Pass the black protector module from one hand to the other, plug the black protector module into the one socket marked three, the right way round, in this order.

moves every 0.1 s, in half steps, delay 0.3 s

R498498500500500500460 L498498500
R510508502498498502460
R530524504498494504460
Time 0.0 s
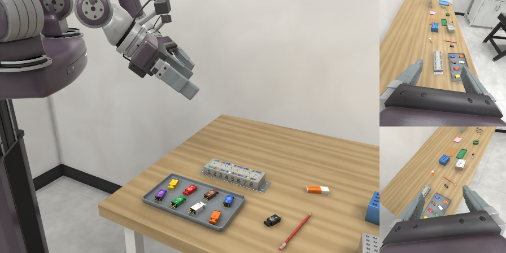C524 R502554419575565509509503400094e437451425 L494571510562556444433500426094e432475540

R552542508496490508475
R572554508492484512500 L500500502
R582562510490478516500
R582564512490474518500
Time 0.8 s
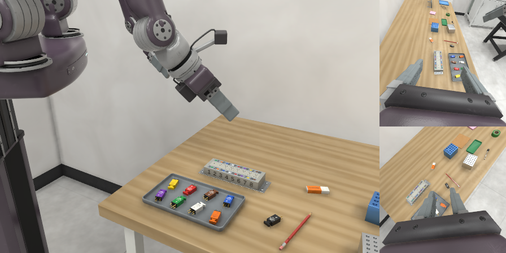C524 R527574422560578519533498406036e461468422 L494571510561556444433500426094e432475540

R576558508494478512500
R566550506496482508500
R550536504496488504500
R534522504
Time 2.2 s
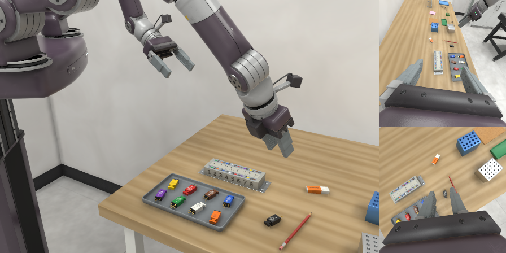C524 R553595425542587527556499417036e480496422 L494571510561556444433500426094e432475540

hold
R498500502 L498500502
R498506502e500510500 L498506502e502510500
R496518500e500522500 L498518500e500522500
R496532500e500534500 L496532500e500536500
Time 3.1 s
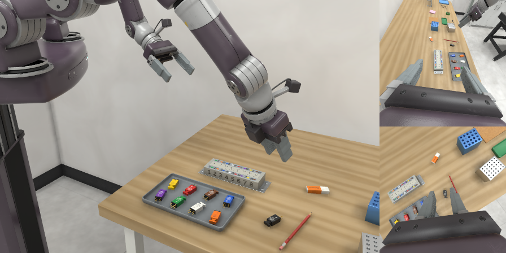C524 R552599425542587527556499417036e480500422 L494576510561556444433500426094e432479540

R498534500e500538500 L496534500e500538500
R498530500e500536500 L496532500e500534500
R498532500e500538500 L498534500e502538500
R498536502e500540500 L498538502e502540500
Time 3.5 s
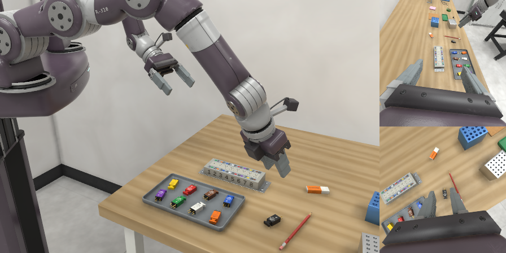C524 R552611425542587527557499418036e480512422 L494587510561556444433500426094e432491540

R498538502e500540500 L498538502e502540500
R498536502e500538500 L498534502e500538500
R496532500e500536500 L498532500e500534500
R496532500e498536500 L498534500e500536500
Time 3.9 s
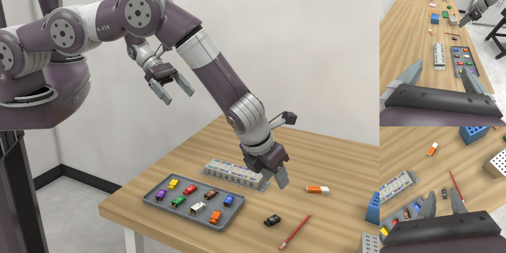C524 R552617425542587527556499417036e480518422 L494594510561556444433500426094e433497540

R498532500e500538500 L498534500e500538500
R498530502e500536500 L498530502e498534500
R498518502e498524502 L498518502e494522500
hold
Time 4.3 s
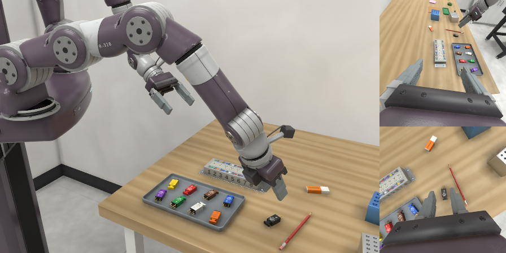C524 R552626425542587527556499417036e480528422 L494603510561556444433500426094e432508540

hold
R498496500
hold
hold
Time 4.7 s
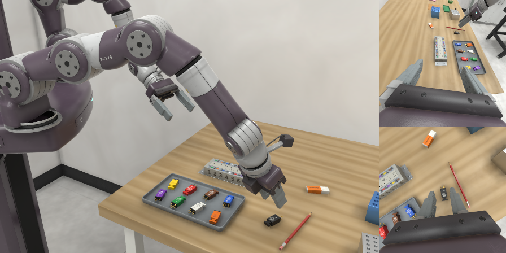C524 R552630425542587527556499417036e480531422 L494606510561556444433500426094e431510540

R500514504
R504530506
R506548508500502498500
R508556510
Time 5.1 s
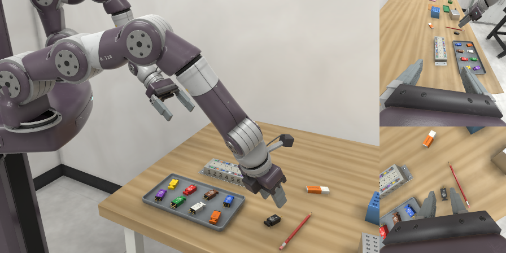C524 R552631425542587527556499417036e480532422 L494606510561556444433500426094e431510540

R510550510
R510536510
R506520508
R504512506
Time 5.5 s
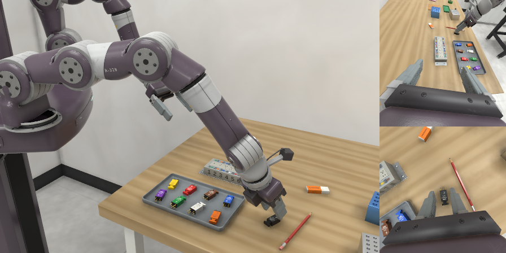C524 R554641427542587527556499417036e482539423 L494606510561556444433500426094e431510540

R502504502
hold
R498498500
R498498500500500500464
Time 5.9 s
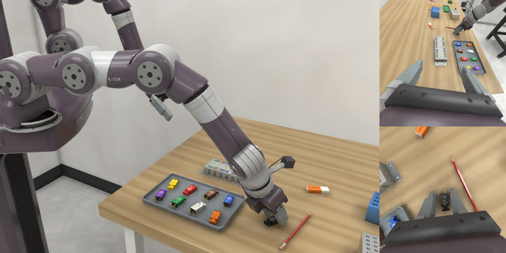C524 R556646428542586527556498417036e484546424 L494606510561556444433500426094e431510540

hold
hold
R498498502
hold
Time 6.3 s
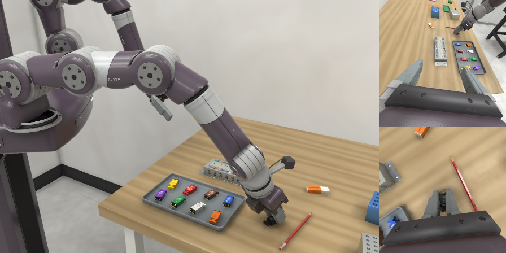C524 R556646428542586527556498417018e484546424 L494606510561556444433500426094e431510540

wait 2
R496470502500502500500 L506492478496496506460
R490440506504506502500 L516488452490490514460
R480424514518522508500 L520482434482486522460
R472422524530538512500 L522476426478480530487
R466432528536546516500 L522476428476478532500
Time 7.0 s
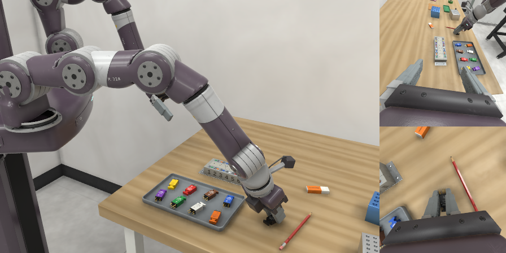C524 R556644428543586527555498417018e483544424 L495606508561556444434498425086e432510539

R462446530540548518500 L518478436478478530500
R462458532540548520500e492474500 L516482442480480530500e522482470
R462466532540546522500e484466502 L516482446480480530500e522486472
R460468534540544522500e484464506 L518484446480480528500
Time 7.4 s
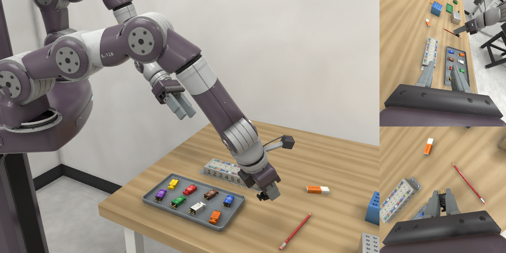C524 R550627433544584533528522406018e478526425 L501602492557560444450471418042e435506529

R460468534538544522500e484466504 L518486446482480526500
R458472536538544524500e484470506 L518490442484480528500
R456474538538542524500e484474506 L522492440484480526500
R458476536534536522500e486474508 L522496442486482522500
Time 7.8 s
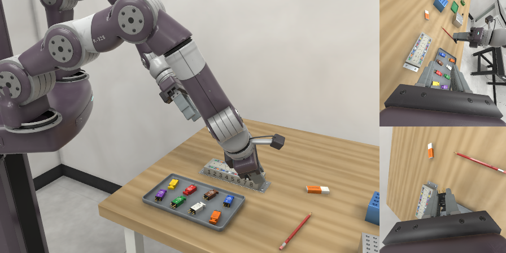C524 R542620439544580541490550414018e475518426 L505599479552564443471451418042e439503523

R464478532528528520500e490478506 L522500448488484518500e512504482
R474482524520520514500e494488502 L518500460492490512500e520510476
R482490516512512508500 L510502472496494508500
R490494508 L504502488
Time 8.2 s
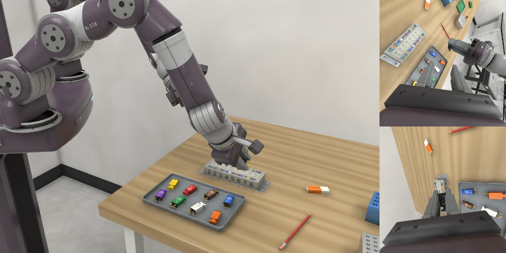C524 R535615446545576547461564434018e472513427 L510598468548567444491440421042e443503517

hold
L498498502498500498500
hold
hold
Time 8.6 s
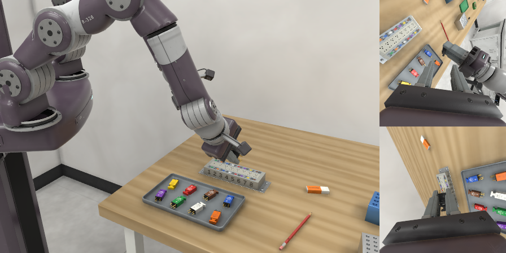C524 R531613449544574550450567445018e470510428 L513598461546569444500437423042e446505513

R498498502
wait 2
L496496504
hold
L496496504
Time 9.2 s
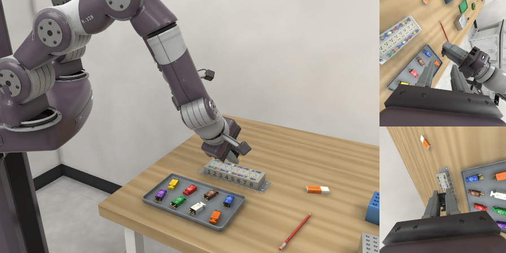C524 R531613449544574550450567445018e470510428 L513598461547568443500436423042e446505513

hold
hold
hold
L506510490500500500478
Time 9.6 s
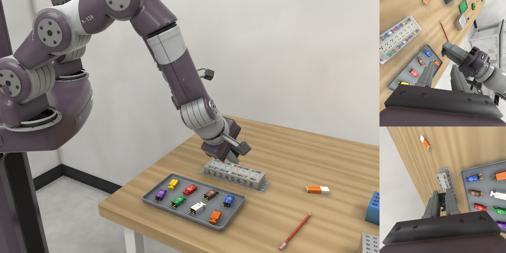C524 R531613449544574550450567445018e470510428 L513598461547568443500436423042e445505514

L516524480502500500500
L524538468
L528544462
L526538466
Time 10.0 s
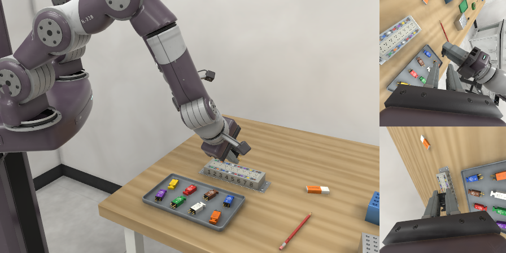C524 R531613449544574550450567445018e470510428 L514600460547568444500436423020e446506513

L520528474500500498500
L512516486
L506508494
L502502498
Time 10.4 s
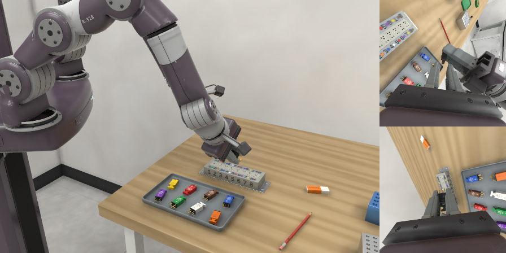C524 R531613449544574550450567445018e470510428 L520609452546569444500437422020e452515507

L500500500
L498500500
hold
hold
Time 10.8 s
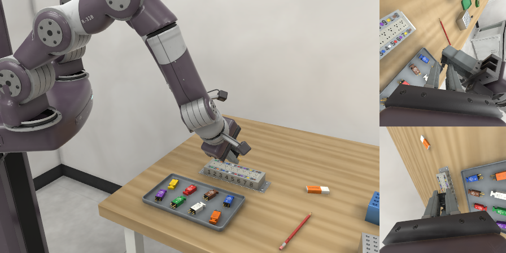C524 R531613449544574550450567445018e470510428 L521611451547569444500437422020e454519505

L498498502500500500480
hold
hold
hold
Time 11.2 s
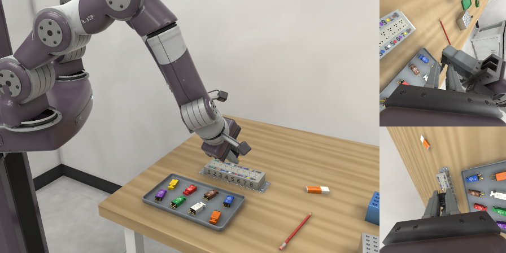C524 R531613449544574550450567445018e470510428 L522611450547569444500437422019e454519505

hold
hold
R498498502500500500518
hold
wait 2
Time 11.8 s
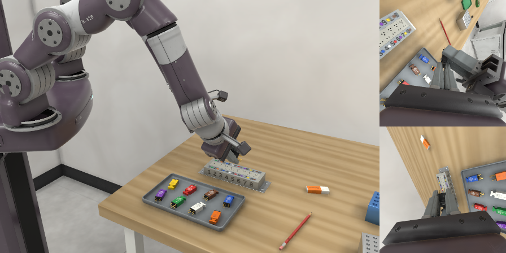C524 R531613449544574550450567445018e470510428 L522611450547569444500437422006e454519505

R492488496
R482472482
R472460460500502500500
R466454438500506500500
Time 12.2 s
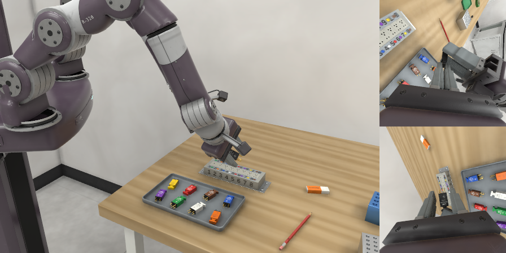C524 R531613449544574550450567445036e470510428 L522611450547569444500437422006e454519505

R466454420500514500500
R469462410500520502500
R472472412498520502500
R476478420498518502500
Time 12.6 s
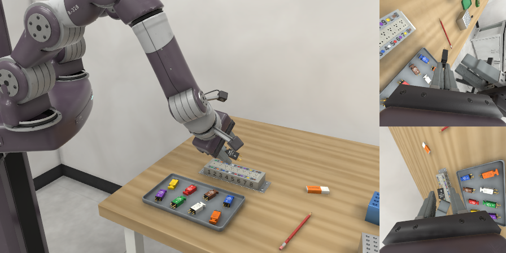C524 R525603436547574548447567448036e462502421 L521611450547569444500437422006e454519505

R480480438500512500500
R484484458500508500500
R490490476
hold
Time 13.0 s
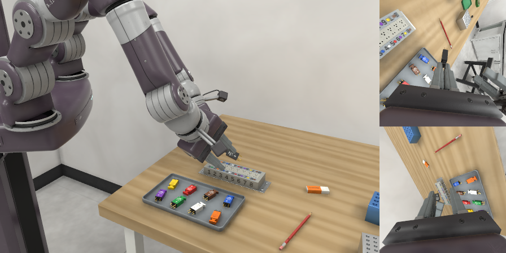C524 R520598420552575542441567454036e456498416 L522611450547569444500437422006e454519505

hold
hold
hold
L500500510510506492500
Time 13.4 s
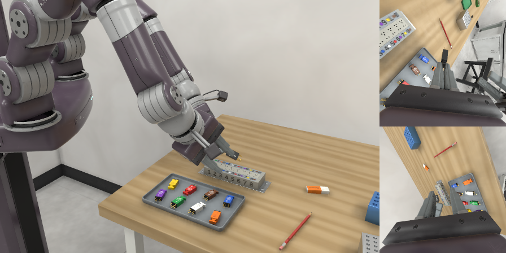C524 R519597416553574541440567456036e453497413 L522611450547569444500437422006e454519505

L504504520522512482500
L508506528534518474500
L508504532542522468500
L508502532546524468500
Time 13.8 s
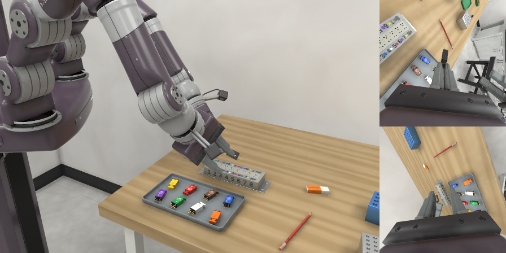C524 R519597416553575541440567456036e453497413 L522612452548570446495441419006e454519505

L508500530548526472500
L508500530550526474500
L508500530552526476500
L506500530554528482500
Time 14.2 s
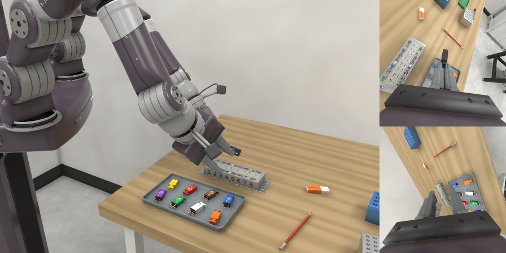C524 R519597416553575541440567456036e453497413 L524613459556574462466478408006e448523507

L506498530554528486500
L506500528554528490500
L504500528552530492500
L502500528552530496500
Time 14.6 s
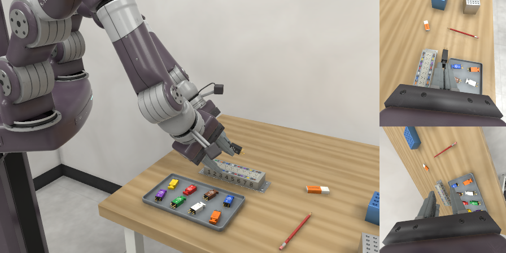C524 R519597416553575541440567456036e453497413 L526613464560577477449515415006e445525507

L504500528554530502500
L504502528554532506500
L502502526552532508500
L500502526550532512500
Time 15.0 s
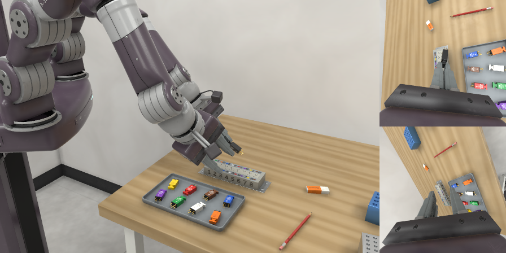C524 R519597416553575540440567456036e453497413 L528614471559581497431549446006e449522502

L500504526550534516500
L500504524548534520500
L500506524546534524500
L500508522544534526500
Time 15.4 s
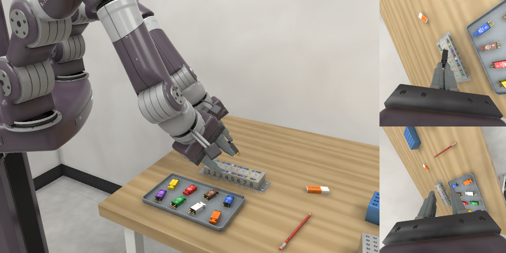C524 R519597416553575540440567456036e453497413 L528614475554583513419555480006e453521499

L500510522544534528500
L498512522542536530500
L498514522538534532500
L498516518532528530500
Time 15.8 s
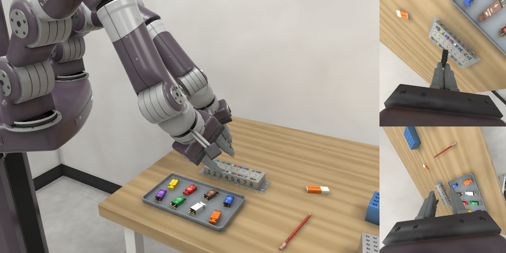C524 R519597416553575540440567456036e453497413 L529617481541586531409535524006e458527495

L498520514524524526500
L498522510516516518500
L498520508508508508500
L498516504
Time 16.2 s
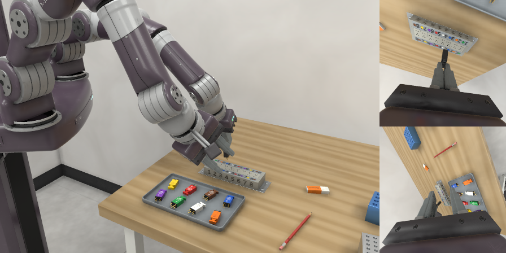C524 R519597416553575540440567456036e453497413 L529621484530585544413505549006e462536493

L498510502
hold
L498500502
hold
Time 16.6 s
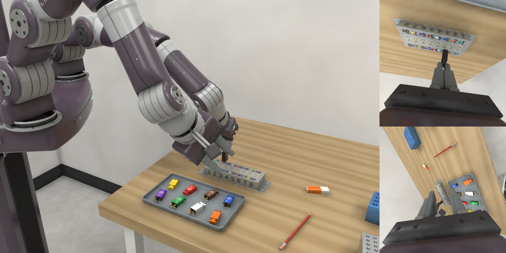C524 R519597416553575541440567456036e453497413 L529624485528584546415500552006e463540492

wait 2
L500500502
L502502504502500500500
L502504504
L500506502
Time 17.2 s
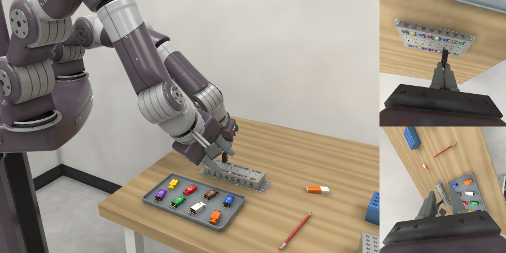C524 R519597416553575541440567456036e453497413 L529625485528584546415500552006e463541492

L498508502
L498508502
L498508502
L498510502
